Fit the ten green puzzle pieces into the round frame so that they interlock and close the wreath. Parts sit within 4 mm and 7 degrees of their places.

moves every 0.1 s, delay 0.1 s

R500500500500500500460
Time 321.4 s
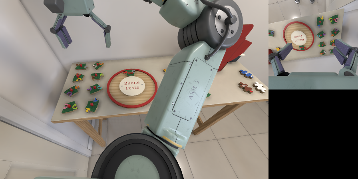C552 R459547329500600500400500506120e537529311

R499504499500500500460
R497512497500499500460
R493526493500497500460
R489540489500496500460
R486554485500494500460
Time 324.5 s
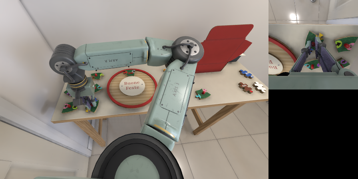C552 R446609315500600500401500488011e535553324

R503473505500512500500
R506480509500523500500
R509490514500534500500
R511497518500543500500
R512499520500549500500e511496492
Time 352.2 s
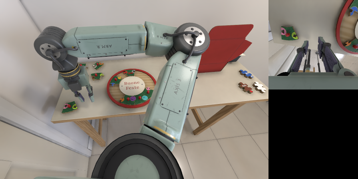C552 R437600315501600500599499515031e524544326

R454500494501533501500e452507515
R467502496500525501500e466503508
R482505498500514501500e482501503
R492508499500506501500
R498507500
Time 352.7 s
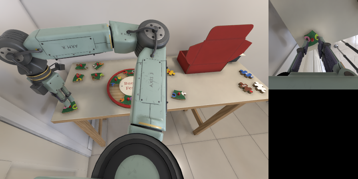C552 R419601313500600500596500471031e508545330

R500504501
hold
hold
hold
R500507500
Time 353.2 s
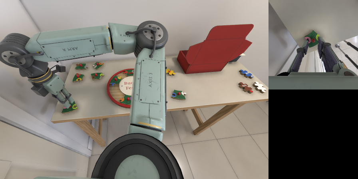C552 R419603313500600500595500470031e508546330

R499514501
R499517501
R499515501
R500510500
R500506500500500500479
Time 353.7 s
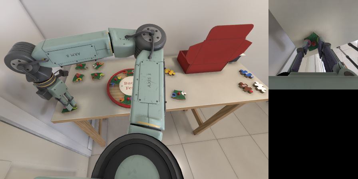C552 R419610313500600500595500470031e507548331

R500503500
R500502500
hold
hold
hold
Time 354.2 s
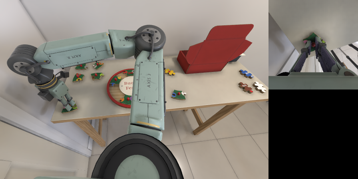C552 R419611313500600500595500470012e507549331

hold
R500500500500500500497
hold
hold
R500493500
R501484500
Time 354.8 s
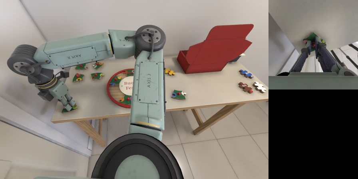C552 R419610313500600500595500470011e508548331

R507476502500497500500
R516473505500494500500
R532480511500489500500
R546491515500484499500e546512494
R557498519500480499500
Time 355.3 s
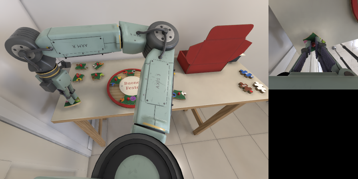C552 R431600317500600500599500485011e521548328

R562500521500477500500
R566501522500476500500e563520475
R567501522500476499500e563510466
R566501521500476499500e557498458
R565500521500476499500e551498456
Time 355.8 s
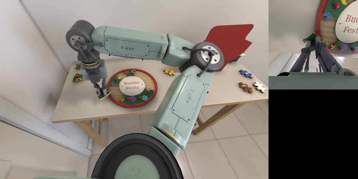C552 R469600330499600500595501532011e554555313

R565500522500476499500e545499454
R565500522500476499500e539497453
R567500522500476499500e533500455
R566500522500476499500e527499458
R560501520500478499500e520498464
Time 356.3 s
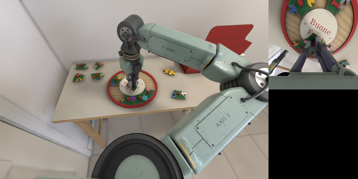C552 R503600341499600500573501568011e573555289

R553500518500481499500e515501472
R538503513500486499500e509499481
R524507508500491499500e505495486
R510511504e502495492
R503514502e501501498
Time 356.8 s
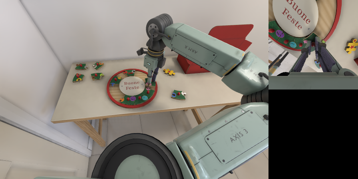C552 R518603346500600500560500580011e578554279

R500511501e501503500
R499506500
hold
hold
hold
R499502500
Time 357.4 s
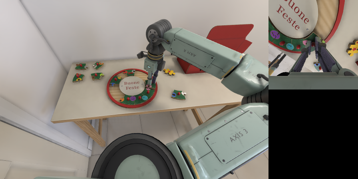C552 R518606346500600500560500580011e578555279

R499504500500501500500
R499506500
R499507500
R500507500
R500507500
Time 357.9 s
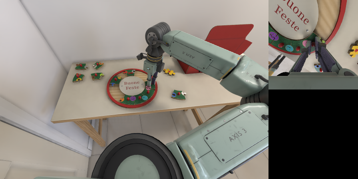C552 R517609346501600500560500580011e578556280

hold
hold
R500501500
hold
R500501500500500501508
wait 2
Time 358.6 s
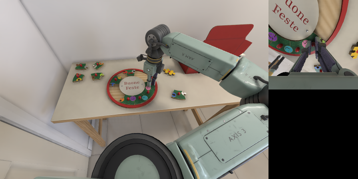C552 R517610346500600500560500580013e578557279

R500500500
R500499500500500500511
R500493500
R501485500500501500500
R507479497500505500500
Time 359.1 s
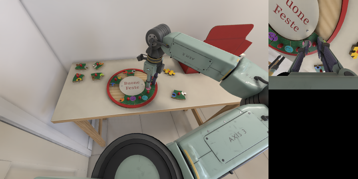C552 R517608346500600500560500580030e578555279

R516477493500511500500
R531484486500522500500
R545493480500532500500
R555499476500539500500
R556500475500541500500
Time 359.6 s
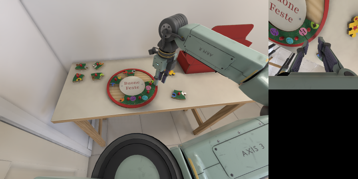C552 R532600339499600500585500552030e582551261

R550501478499536499500
R538501483499527499500
R523505490499516499500
R510509496500507500500
R502508500500502500500
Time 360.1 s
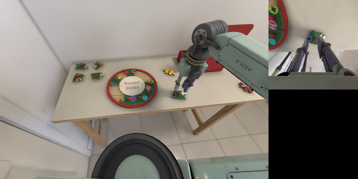C552 R552601330500600500600500505030e583551245

R501504500
R500501500
hold
hold
R500507501
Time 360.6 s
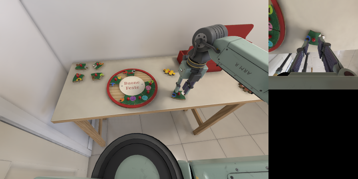C552 R553603330500600500600500504030e583551245

R501514502
R501517502
R500515501
R499510500
R500507500500500500479
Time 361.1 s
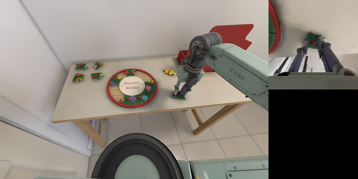C552 R553610331500600500600500504030e584554246

hold
R500501500
R500500500
hold
hold
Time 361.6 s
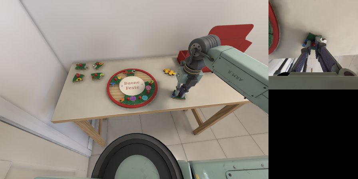C552 R553611331500600500600500504011e584555246

hold
hold
R500493500
R499486500
R494477501500503500500
R485474502500506500500
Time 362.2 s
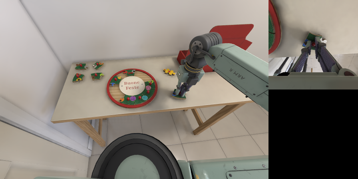C552 R553607331500600500600500503011e584552246

R470480504500511500500
R456490505500516500500
R444497506500521500500e492486531
R437499507500524500500e493494541
R432500508500526500500e492502551
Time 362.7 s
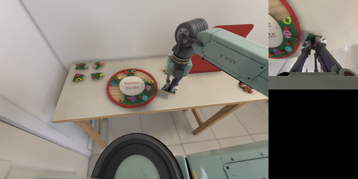C552 R532600333500600500597500476011e580544260

R434500508500525501500e487502553
R433501508500525501500e482502556
R433500508500526501500e477503558
R435500507500526501500e471501556
R435500507500525501500e465500555
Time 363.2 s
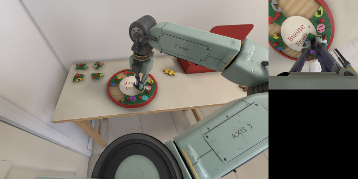C552 R496600337500600500576500435011e569544290

R441500507500523500500e466501548
R448501506501520500500e466498539
R465504504501514501500e476504527
R479507503500509501500e488513519
R491511502500504501500e496515511
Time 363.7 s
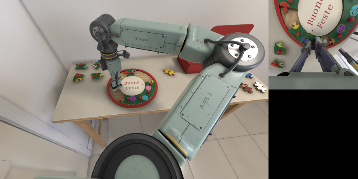C552 R470601340501600500550500413011e554546309

R497514501e500511505
R500510500e502506501
R501505500
hold
hold
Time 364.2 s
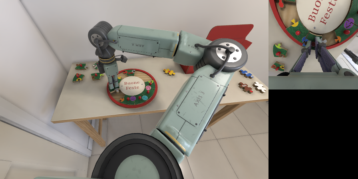C552 R469606340500600500548500412011e554549310

R500500500
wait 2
R500501500
R501503500
R501506500500499500500
R500507500
R499508500
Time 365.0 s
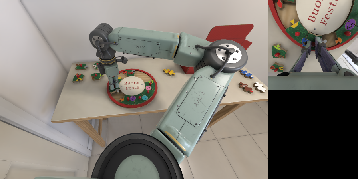C552 R469608340500600500549500413011e554550310

R500507500
hold
hold
R500501500500500500508
hold
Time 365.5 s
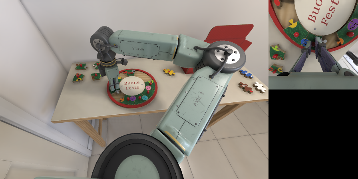C552 R469610340500600500549500413011e554551311

hold
hold
R500499500500500500511
R500493500
R499487501
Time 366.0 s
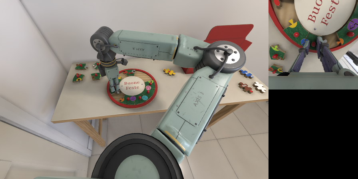C552 R469609340500600500549500413029e554550310

R495480502500499500500
R487477505500496500500
R474483510500492500500
R462492515500489500500
R451498519500486500500e454503531
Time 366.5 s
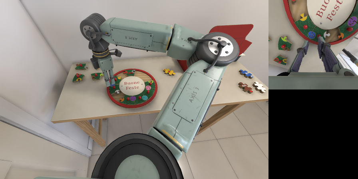C552 R459600344500600500557500418030e545546316

R443500522500483500500e446505532
R440501523501481500500e442507529
R439501524501481500500
R441500523501482501500
R445500522501483501500
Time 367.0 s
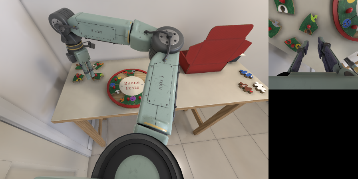C552 R429600356500600499580499441030e514549330

R455501518501486501500
R467502513501490500500
R481505508501494500500
R492508504
R499508502
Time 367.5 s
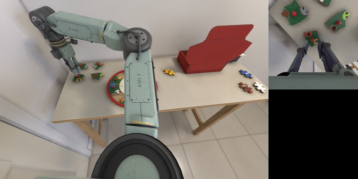C552 R413602362501600500589499454030e498552333

R500505501
hold
hold
hold
R500507500
R499514501
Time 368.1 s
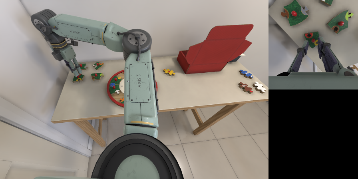C552 R413604363500600500589500454030e498553333

R499517501
R499514500500500501500
R500511500
R501507500500500500479
R500503500
